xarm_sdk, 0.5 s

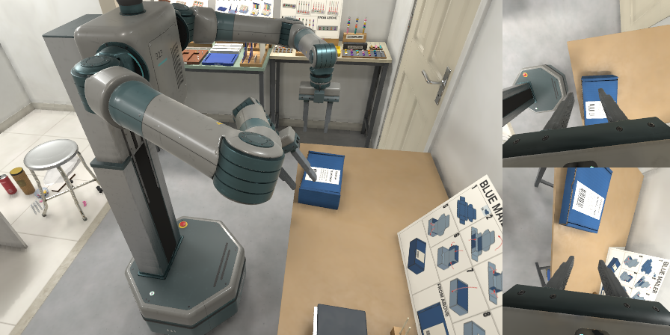R 538 -131 962, 59 -1 -81, 81 -1 59, 60. L 566 146 969, 0 0 -100, 100 -1 0, 60. Base. Camera 540 -838 1590, -16 75 -64, 98 18 -4
right.set_servo_cartesian([537.6, -131.5, 961.6, 144.0, 0.2, 89.4])
right.set_gripper_position(396)
left.set_servo_cartesian([565.7, 146.0, 969.5, 179.9, -0.2, 89.6])
left.set_gripper_position(400)
base.move(0.0, 0.0, 0.0)

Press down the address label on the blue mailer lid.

finish()
